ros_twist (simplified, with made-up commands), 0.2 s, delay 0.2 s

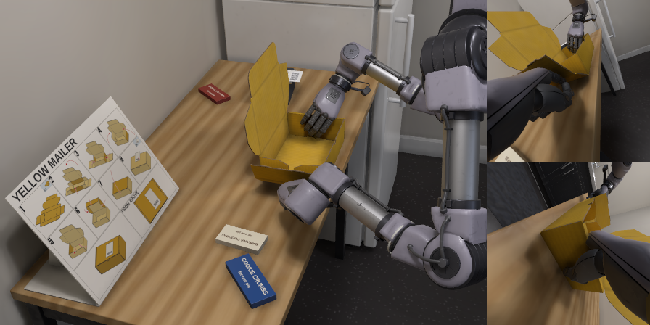R 508 -107 871, 49 22 -84, -35 93 4, 4, tips 14 46 123, 22 66 123, 5 63 126, -12 64 121, -32 64 109. L 348 232 872, 14 -26 -95, -67 69 -29, 0, tips 33 -78 94, 26 -106 123, 5 -40 64, -11 -37 59, -27 -36 54. Base. Camera -237 1206 1809, 50 -65 -57, -82 -57 -7

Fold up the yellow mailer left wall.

right_twist: {linear: {x: 0.000, y: 0.000, z: 0.000}, angular: {x: 0.00, y: 0.00, z: 0.00}}
right_gripper: {position: 0.000}
right_thumb: {thumb_x: 0.000, thumb_y: 0.000, thumb_z: 0.000}
right_index: {index_x: 0.000, index_y: 0.000, index_z: 0.000}
right_middle: {middle_x: 0.000, middle_y: 0.000, middle_z: 0.000}
right_ring: {ring_x: 0.000, ring_y: 0.000, ring_z: 0.000}
right_little: {little_x: 0.000, little_y: 0.000, little_z: 0.000}
left_twist: {linear: {x: 0.031, y: -0.061, z: 0.071}, angular: {x: 0.28, y: 0.03, z: -0.06}}
left_gripper: {position: 0.000}
left_thumb: {thumb_x: 0.000, thumb_y: 0.000, thumb_z: 0.000}
left_index: {index_x: 0.001, index_y: -0.013, index_z: -0.006}
left_middle: {middle_x: 0.000, middle_y: 0.000, middle_z: 0.000}
left_ring: {ring_x: 0.000, ring_y: 0.000, ring_z: 0.000}
left_little: {little_x: 0.000, little_y: 0.000, little_z: 0.000}
cmd_vel: {linear: {x: 0.000, y: 0.000}, angular: {z: 0.00}}
